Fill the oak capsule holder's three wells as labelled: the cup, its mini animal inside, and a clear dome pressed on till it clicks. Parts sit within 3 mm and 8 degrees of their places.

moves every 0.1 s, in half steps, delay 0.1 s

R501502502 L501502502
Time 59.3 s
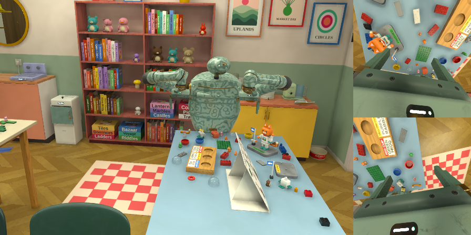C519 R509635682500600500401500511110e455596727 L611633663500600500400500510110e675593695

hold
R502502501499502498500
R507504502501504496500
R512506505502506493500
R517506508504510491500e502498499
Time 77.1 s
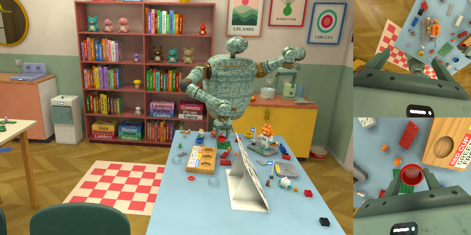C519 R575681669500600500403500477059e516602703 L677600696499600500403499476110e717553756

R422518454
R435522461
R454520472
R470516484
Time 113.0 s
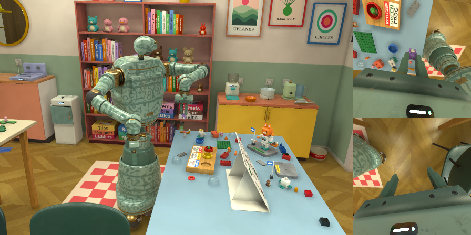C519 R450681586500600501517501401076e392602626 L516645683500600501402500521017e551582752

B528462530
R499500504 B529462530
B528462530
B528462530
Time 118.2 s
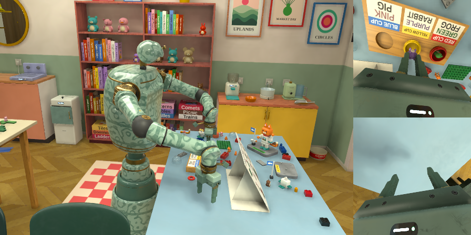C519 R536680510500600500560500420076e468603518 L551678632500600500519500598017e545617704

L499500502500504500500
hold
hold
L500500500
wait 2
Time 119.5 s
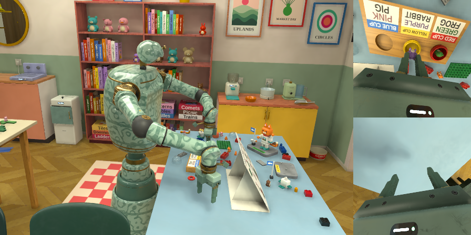C519 R536680510500600500560500420076e468603518 L551678632500600500523500597017e544618704

hold
L498506501
L498514501500498500500
L500522500
L500526500500498500500
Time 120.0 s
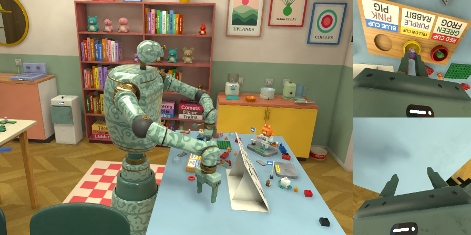C519 R536680510500600500560500420076e468603518 L551680632500600500522500598017e544619704

L500528500
L498528501500498500500
L498524501
L500518500
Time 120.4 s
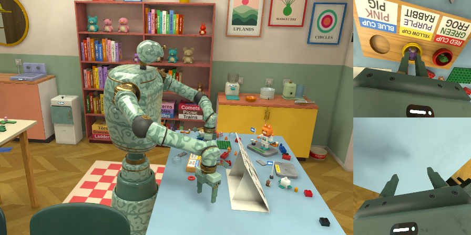C519 R536680510500600500560500420076e468603518 L551686632499600500521500598017e543622704

L500512500
L498506501
L498502501
L501502502499498498510
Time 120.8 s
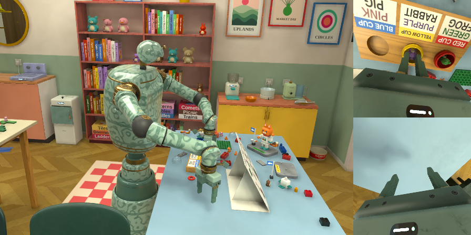C519 R536680510500600500560500420076e468603518 L551689632500600500521500598017e542624703

L501500502500498500509
L500500500500500500500
hold
hold
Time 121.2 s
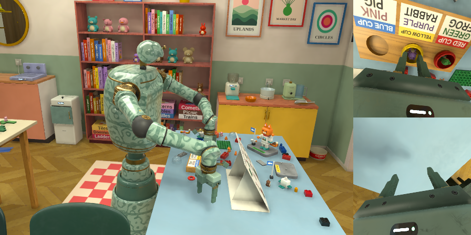C519 R536680510500600500560500420076e468603518 L551689632500600500520500598026e542624703

hold
R495498518 L497484505500498500500e500500508
R488498539 L498470513500494500500
R479498571 L494460537500488500500
R472498600 L489458563500482500500
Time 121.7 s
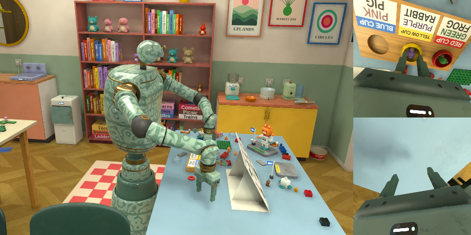C519 R535680514500600500560500420076e467603517 L551686633500600500518500598026e542624705

R469498615 L487468591500478500500
R467498622500500500500 L487480608500474500540
R467498624 L487492612501472502540
R467498624 L485500615501472502538
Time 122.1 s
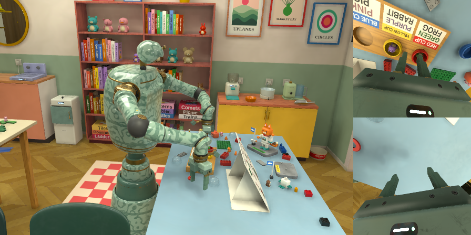C519 R529680537500600499560500420076e464602516 L549679651501600500503500600039e542618723

R465500625e531498512 L486506617501474502500
R465500625 L488512618501474502500
R466498626 L488516618501472502500
R465500625502500499500 L487522614502472499500
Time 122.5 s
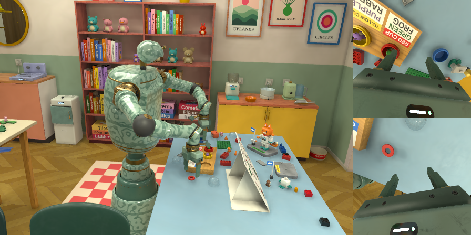C519 R522680563500600499560499420076e470602519 L546680675500600499483501598077e533615746

R465500625 L489528599502476499500
R465500623 L491530584500480500500
R467502622 L496526559500484500500
R467504622 L498518536502490499500
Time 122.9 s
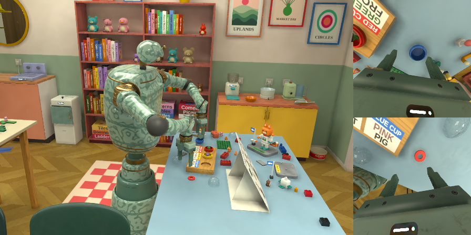C519 R514680590500600500560499420076e484605528 L544686697500600499465501594077e520611762

R466506620 L498508515
R467510616
R469518603
R477524586
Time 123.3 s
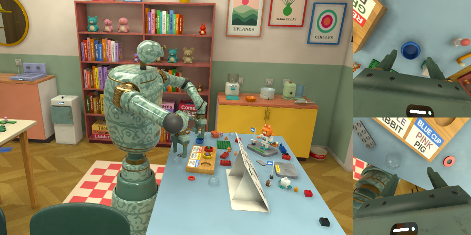C519 R508682615500600499560499420076e500609547 L544689702500600500461500592077e517610765

R484522559
R489516534
R494510514
hold
